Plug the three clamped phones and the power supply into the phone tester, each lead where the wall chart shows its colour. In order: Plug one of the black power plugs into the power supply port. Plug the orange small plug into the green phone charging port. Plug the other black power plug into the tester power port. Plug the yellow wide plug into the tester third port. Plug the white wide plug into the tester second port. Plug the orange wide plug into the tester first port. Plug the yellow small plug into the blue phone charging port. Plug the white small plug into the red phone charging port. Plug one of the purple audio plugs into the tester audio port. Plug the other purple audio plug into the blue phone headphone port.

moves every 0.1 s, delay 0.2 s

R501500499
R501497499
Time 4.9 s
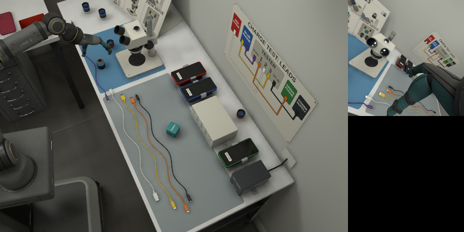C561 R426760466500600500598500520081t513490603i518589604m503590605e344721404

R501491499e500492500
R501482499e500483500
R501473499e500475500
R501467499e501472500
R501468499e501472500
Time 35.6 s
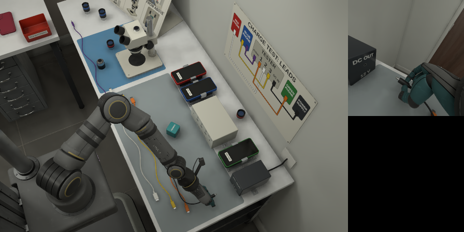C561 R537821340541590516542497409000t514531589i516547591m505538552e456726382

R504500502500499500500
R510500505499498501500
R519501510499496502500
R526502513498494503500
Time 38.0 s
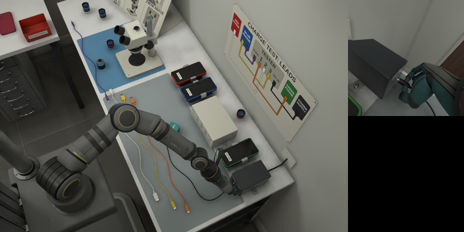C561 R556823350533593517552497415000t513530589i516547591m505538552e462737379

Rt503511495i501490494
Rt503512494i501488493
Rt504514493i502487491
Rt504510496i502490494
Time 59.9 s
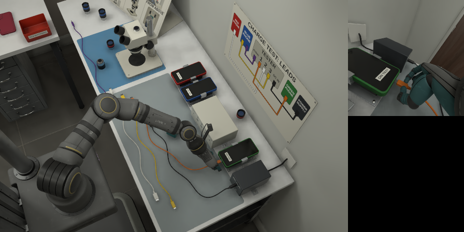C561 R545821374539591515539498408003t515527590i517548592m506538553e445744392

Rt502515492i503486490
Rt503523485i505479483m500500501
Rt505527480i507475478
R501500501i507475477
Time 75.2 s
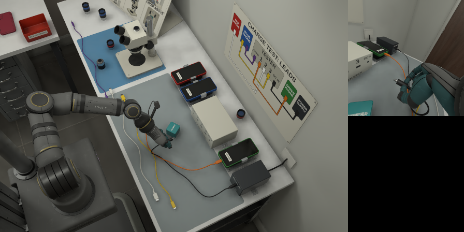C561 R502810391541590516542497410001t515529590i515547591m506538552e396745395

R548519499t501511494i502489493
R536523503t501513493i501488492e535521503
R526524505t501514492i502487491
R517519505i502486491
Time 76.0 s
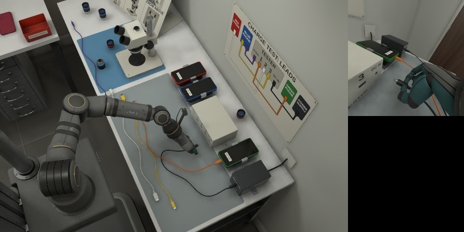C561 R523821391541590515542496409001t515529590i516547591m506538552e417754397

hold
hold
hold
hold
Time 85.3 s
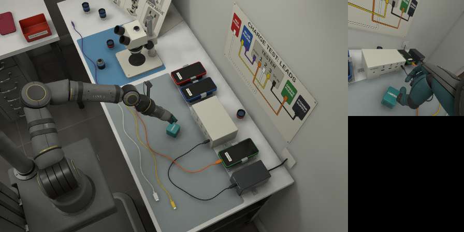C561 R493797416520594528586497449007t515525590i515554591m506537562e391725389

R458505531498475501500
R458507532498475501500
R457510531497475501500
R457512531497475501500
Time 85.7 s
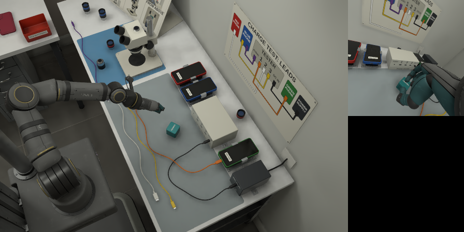C561 R479798427511595530597497476007t515525590i515554591m506537562e386719384

R457513532497475501500
R458514532497475500500
R459515531498476500500
R460517530498477500500
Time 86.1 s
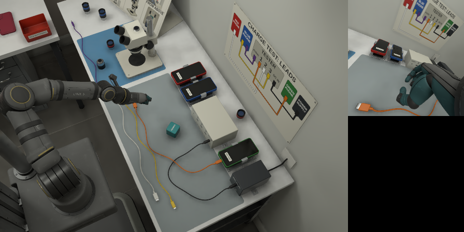C561 R464802438502596528600497504007t515525590i515554591m506537562e385715382

R465522526498479500500
R471527521498483500500
R480531514499488500500
R489530508500493500500
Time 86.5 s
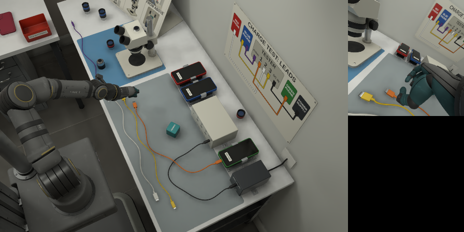C561 R452809447496597525596497529007t515525590i515554591m506537562e388715383

R496525503
R499518501
R500510500
hold
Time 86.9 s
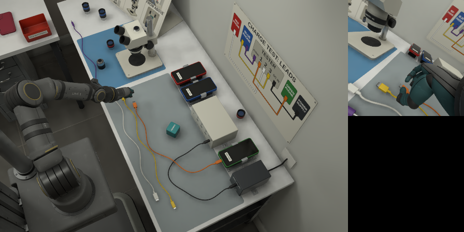C561 R447818450494597524593497537007t515525590i515554591m506537562e390719386

hold
hold
hold
hold
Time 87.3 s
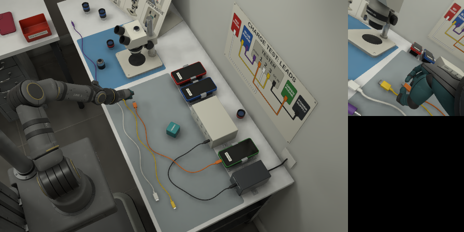C561 R447820450494597524593497537007t515525590i515554591m506537562e391719387

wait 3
R500504502500499500500t499496500i499503500
R499508504
R497516509500498500500t500497500
R495522512500497500500
R495524513500497500500
R495523511500497500500
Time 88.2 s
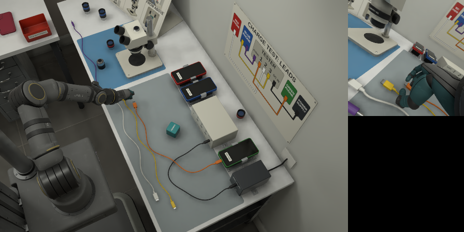C561 R446824453494597524592497539012t514522590i514557591m506537562e391723389

R497518508
R498512505
R499508504
R499506502
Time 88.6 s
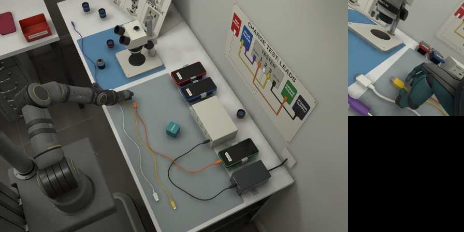C561 R445831456493597523591497541012t514522590i514557591m506537562e391730391

hold
hold
hold
Rt500502500i500498500
Rt501504500i501495500
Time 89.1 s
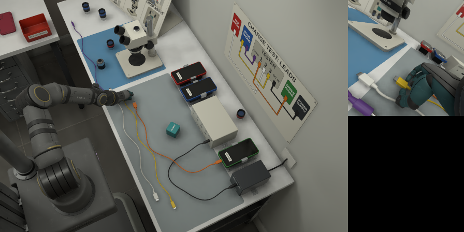C561 R445832457493597523591497542012t514522590i514557591m506537562e391731391

hold
R501501500i501495500
Rt500503500i500495500
Ri500495500
Ri500497499
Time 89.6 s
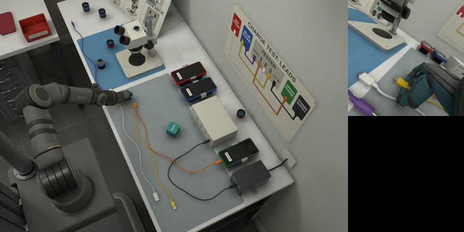C561 R444832457493597523591497542007t515525590i515551592m506537562e391731391

Rt501509497i502492495m500500498
Rt502515494i503487492m500500497
Rt502516493i503486491
Rm500500497
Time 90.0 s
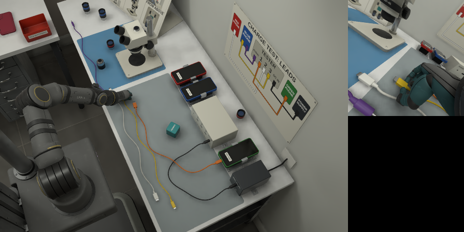C561 R444832457493597523591497542005t514525590i515550592m506537561e391731391

Ri503485491
Rm500500497
hold
hold
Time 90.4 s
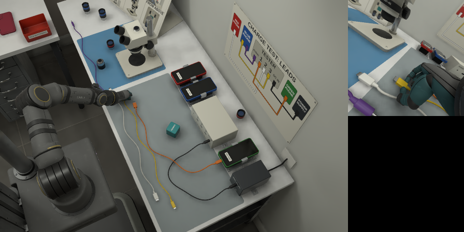C561 R444832457493597523591497542005t515525590i516550592m506537557e391731391

R501496499t502516492m500500498
R502489499
R503477498t501514493i502486492m500500498
R505465495t501510496i501490495m500501498
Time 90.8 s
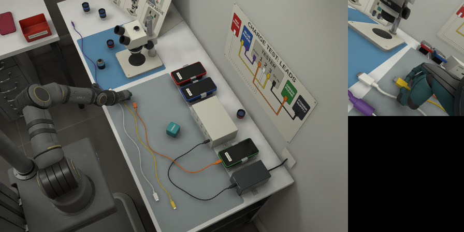C561 R444831457493597523591497542005t515526590i516550592m506537555e391731391

R509454489t501508497i501492496
R515447482500502500500
R522448473500507500500i502491495
R527455466500513501500t501510495i502490494
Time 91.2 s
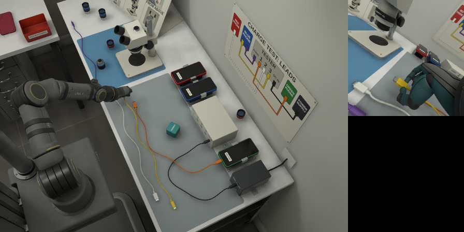C561 R447818454493597524591496541005t515526591i516550592m506538553e392719387

R528470463499519501500t501512495i501489493
R527483464499523501500t501513494i501487492
R525491466499525500500t502515493i503486491
R525494467500525499500t502516491i503485490
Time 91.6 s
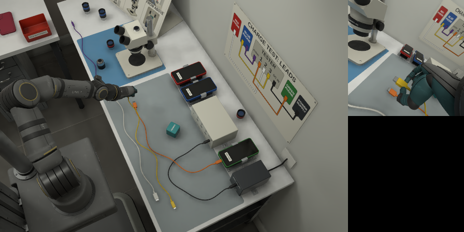C561 R455807443496597524597498525005t514526591i515550592m506538553e388712381

R525495467500525499500t502516492
R525497467500525499500t502514493i502486491
R525497467500525500500t502513494i502487493
R525497467500525500500t501508496i501492495
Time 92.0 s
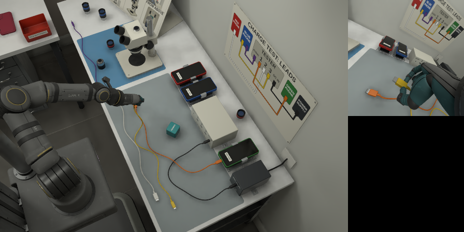C561 R463805432504597524600497496005t514526591i516550592m506538553e380720381

R525497467500525500500t501508497i502492496
R524497467499525500500
R525497467499525500500
R526497466499525500500e503519509
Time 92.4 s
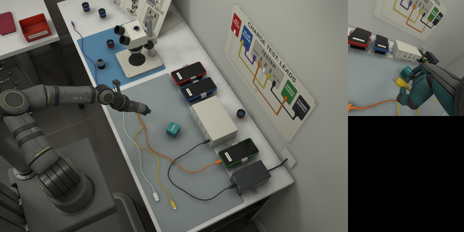C561 R471804421510597522595497469005t515526591i516550592m506538553e379726382

R528498463500525500500
R530498460500525500500
R533498456500525500500
R535499452499525500500
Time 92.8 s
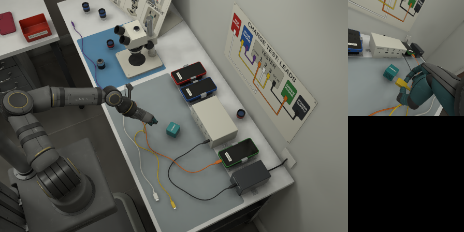C561 R479803409516597518582497443005t515526591i516550592m506538553e381731386

R537500448499525500500
R540500445499524500500
R541500443500524500500e540509519
R542500443500523500500e544509518
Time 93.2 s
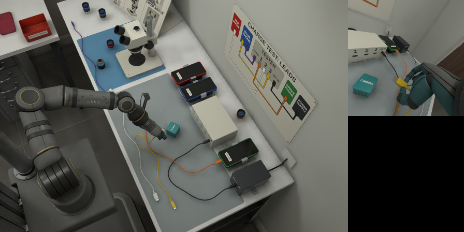C561 R491803393520597513563497422005t515526591i516550592m506538553e391733391

R542500442500523499500
R542500442500523499500
R542501442500523500500
R542501442500523500500
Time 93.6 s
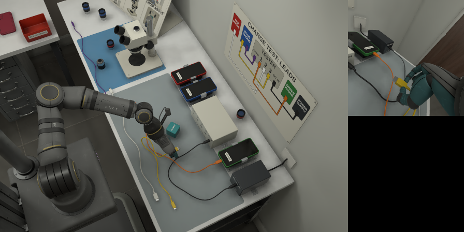C561 R504803374523597507540497409005t515526591i516550592m506538553e406735396

R541501443499523500500t501509496i501491495
R539500445499522500500t501510495i501490494
R536500449500520500500t501512494i501489493e556513492
R532500455500518499500t501513493i502487492
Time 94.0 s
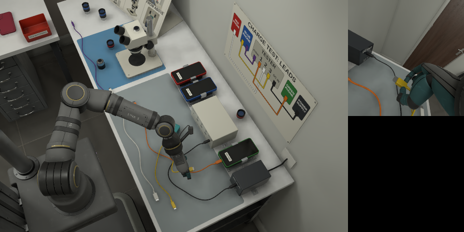C561 R518804355524597500515497401005t515526591i516550592m506538553e426738397

R527500462500515499500t502515492i503486491
R522499470500512499500t502516491i503485490
R516500478500508500500
R511500484500506500500
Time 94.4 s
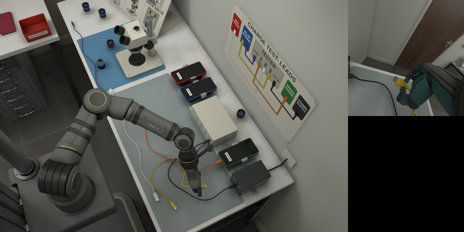C561 R527804341524597496496497400005t515526591i516550592m506538553e441742393

R506500491t502514493i502486492
Rt501510496i501490495
Rt501508497i501492496
hold
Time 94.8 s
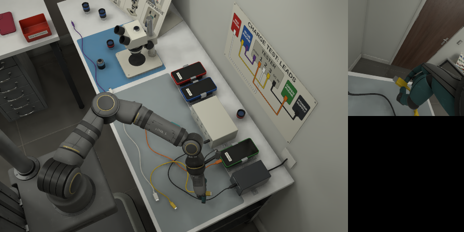C561 R530804337523597495491497400005t515526591i515550592m506538553e446743391

hold
B500503500
B501514500
B501528500
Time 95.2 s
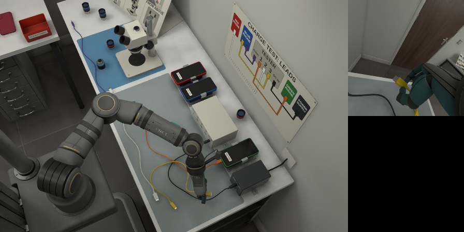C561 R530804337523597495491497400005t515526591i515550593m506538553e446743392

B501543500
B501553500
B502559500
B502561500
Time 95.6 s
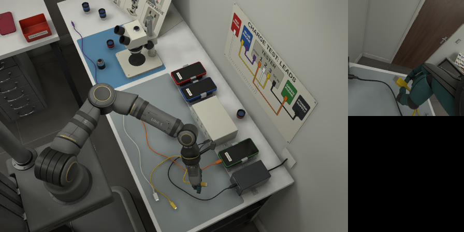C561 R523804352523597495491497400005t515526591i515550593m506538553e439743406

B502558500
B502551500
R501500498 B501541500
B501527499
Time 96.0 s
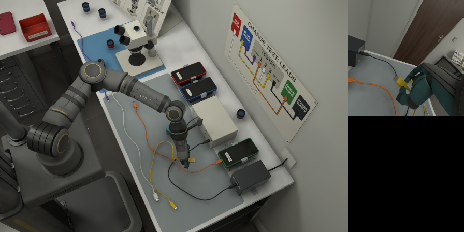C561 R513804374524597494491496400005t515526591i515550593m506538553e430743428

B500512500
hold
hold
hold
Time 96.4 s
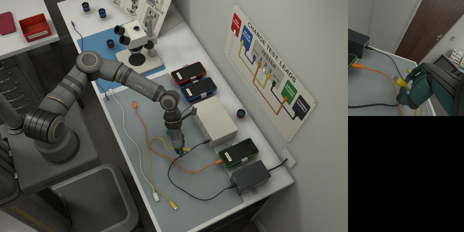C561 R511804380523597495491497400005t515526591i515550593m506538553e427743434

hold
R500500501500498500500
R500501502500496500500
R499502506500492500500
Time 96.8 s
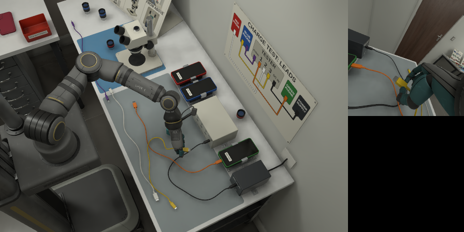C561 R511804380523597495492496400005t515526591i515550593m506538553e427743434

R498504510499488500500
R497505515499483500500t500508496
R496506517498480500500
R496506520498478499500
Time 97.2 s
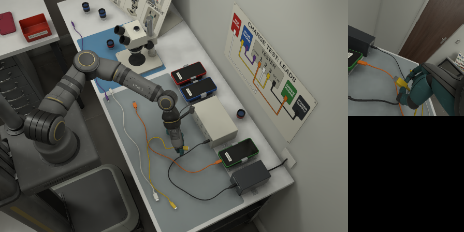C561 R510805383524597497503496400005t515526591i515550593m506538553e423742436

R496508521499477499500
R501514522499477499500
R506521522499479500500
R512528520499485500500
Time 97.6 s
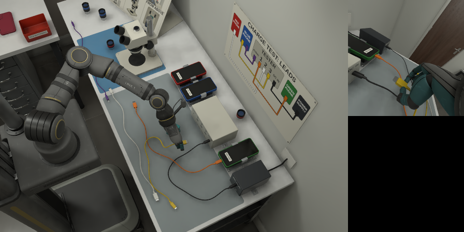C561 R509808390525597501529494404005t515526591i515550593m506538553e417738438

R516530516500490500500
R515527511t501510496i502491495
R513521507t501511495i502489494
R509514505t501513494i502488493
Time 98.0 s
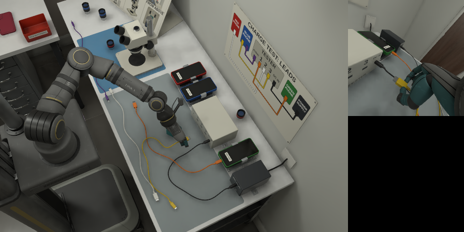C561 R513817396524597504542493409005t515526591i516550593m506538553e420742437

R506509503t500508496i501492495
R503505501i501492496
hold
hold
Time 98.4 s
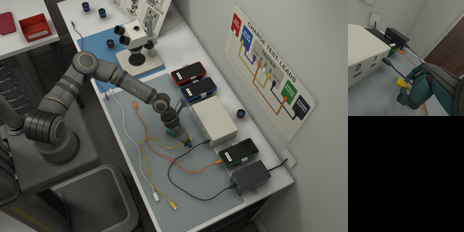C561 R516821398524597504542493410005t514526591i515550592m506538553e422745437

hold
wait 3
R505500502
R510501505499501500500
R519501509499502500500
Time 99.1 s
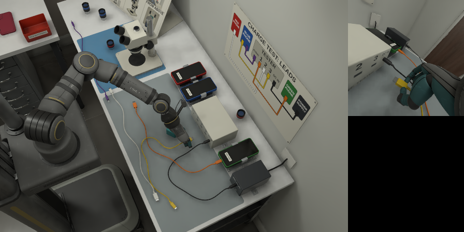C561 R516821398524597505542494410005t514526590i515550593m506538553e422745436

R525502512499502501500
R526501513500502501500t501509496i502491495e517517491
R523501511t501510495i502490494
R517501508t502512494i503488493
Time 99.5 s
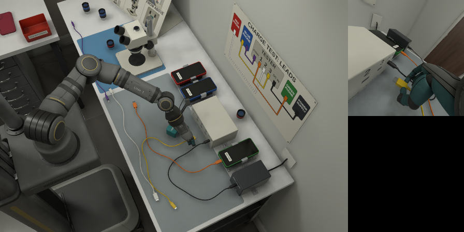C561 R522821401524597503541493409005t514526590i515550593m506538553e427750434

R512501505t502513494i503487492
R508500503t502515493i502486491
R505500502t501511495i500490494
R503499501t501508497i501492496
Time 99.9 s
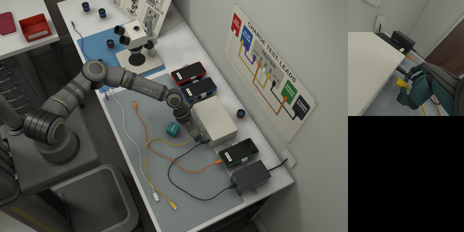C561 R527822404523597503540493408005t514526590i515550592m506538553e430753432

R503499500
hold
R502500500t501508496
R502500501
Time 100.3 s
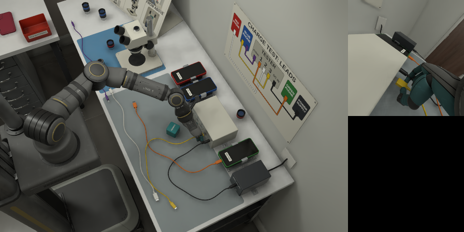C561 R529822404524597503540493409006t514525591i515550593m506538553e431753432

R502499502499501500500
R503499502
Rt502510496i502491495
Rt502511495i502489494
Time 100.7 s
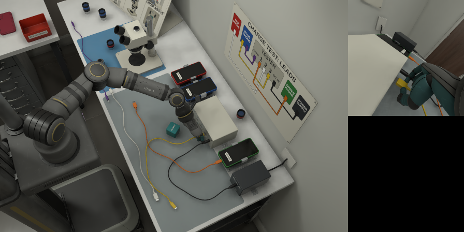C561 R529822404524597502539493408006t514525590i515550593m506538553e431754431

R502500501500500499500t502513494i503488492
Rt502514493i503487491
Rt502516492i503485490
Rt503516492
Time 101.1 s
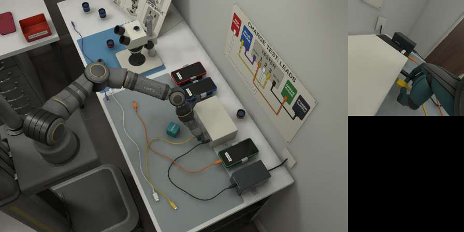C561 R529822404524597502539492408005t514526590i515550592m506538553e431754431

hold
hold
hold
Rt504523486i504478483
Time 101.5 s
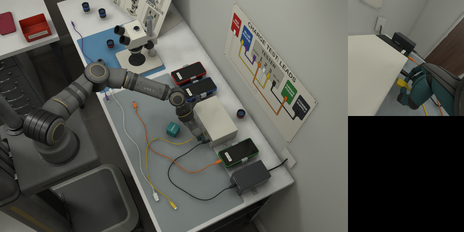C561 R529822404524597502539492408005t514526590i516550593m506538553e431754431

Rt505528479i505474476
R502500502500500500500t505529479i506474476
Rt506529478i507473475
R503500502t506529478
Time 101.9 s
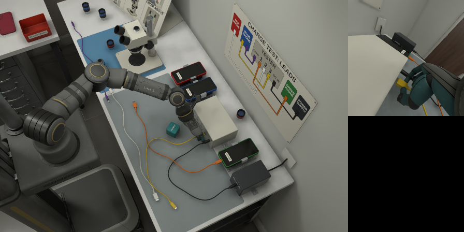C561 R529822404524597502539492408005t513526591i516550593m506538553e431754431

R504500501499501500500
hold
R504499501499501499500
R504499502
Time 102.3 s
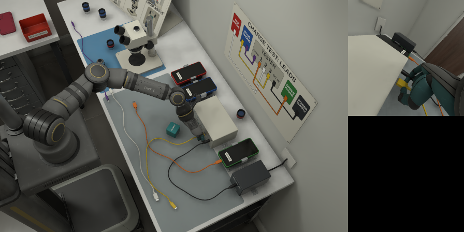C561 R530822404524597501538491408004t513527591i515550593m506538553e432755431

R504499502
R505499503499500500500
R504500502
hold
